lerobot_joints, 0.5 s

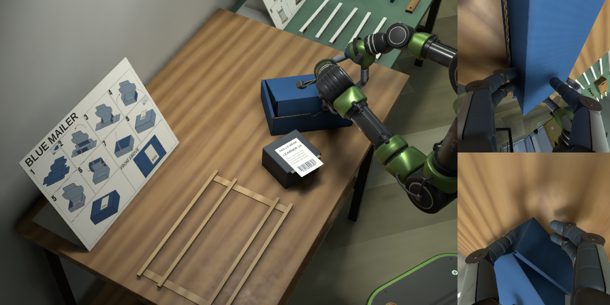R joints -19 21 66 39 -37 149, 648 59 42, 12 36 -93, -80 -51 -30, 52, tips 0 -34 145, 12 34 146, -12 35 147. L joints 8 -2 108 39 -55 148, 569 185 121, 29 -28 -92, 88 -31 37, 51, tips 0 35 146, 12 -32 147, -12 -33 146. Torso joints 658. Base. Camera -458 1082 1444, 56 -32 -76, -50 -87 0
{"right_j1.pos": -18.6, "right_j2.pos": 21.0, "right_j3.pos": 66.1, "right_j4.pos": 38.7, "right_j5.pos": -37.4, "right_j6.pos": 148.7, "right_grip.pos": 41, "right_thumb_x.pos": 0.0, "right_thumb_y.pos": -34.3, "right_thumb_z.pos": 145.2, "right_index_x.pos": 11.5, "right_index_y.pos": 34.2, "right_index_z.pos": 146.2, "right_middle_x.pos": -11.5, "right_middle_y.pos": 34.8, "right_middle_z.pos": 146.9, "left_j1.pos": 7.5, "left_j2.pos": -2.0, "left_j3.pos": 107.7, "left_j4.pos": 38.6, "left_j5.pos": -55.2, "left_j6.pos": 147.6, "left_grip.pos": 40, "left_thumb_x.pos": 0.0, "left_thumb_y.pos": 35.2, "left_thumb_z.pos": 145.7, "left_index_x.pos": 11.5, "left_index_y.pos": -32.4, "left_index_z.pos": 146.9, "left_middle_x.pos": -11.5, "left_middle_y.pos": -33.0, "left_middle_z.pos": 146.4, "t1.pos": 658.4, "forward.pos": 0.0, "left.pos": 0.0, "turn_left.pos": 0.0}

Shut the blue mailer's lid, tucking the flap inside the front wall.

{"right_j1.pos": -18.7, "right_j2.pos": 20.9, "right_j3.pos": 66.2, "right_j4.pos": 38.9, "right_j5.pos": -37.7, "right_j6.pos": 148.5, "right_grip.pos": 39, "right_thumb_x.pos": 0.0, "right_thumb_y.pos": -32.3, "right_thumb_z.pos": 145.2, "right_index_x.pos": 11.5, "right_index_y.pos": 34.6, "right_index_z.pos": 146.2, "right_middle_x.pos": -11.5, "right_middle_y.pos": 34.8, "right_middle_z.pos": 146.1, "left_j1.pos": 8.3, "left_j2.pos": 4.4, "left_j3.pos": 102.3, "left_j4.pos": 36.4, "left_j5.pos": -67.4, "left_j6.pos": 153.9, "left_grip.pos": 40, "left_thumb_x.pos": 0.0, "left_thumb_y.pos": 35.6, "left_thumb_z.pos": 144.9, "left_index_x.pos": 11.5, "left_index_y.pos": -30.0, "left_index_z.pos": 146.9, "left_middle_x.pos": -11.5, "left_middle_y.pos": -33.8, "left_middle_z.pos": 147.0, "t1.pos": 658.3, "forward.pos": -0.1, "left.pos": 0.0, "turn_left.pos": 0.0}
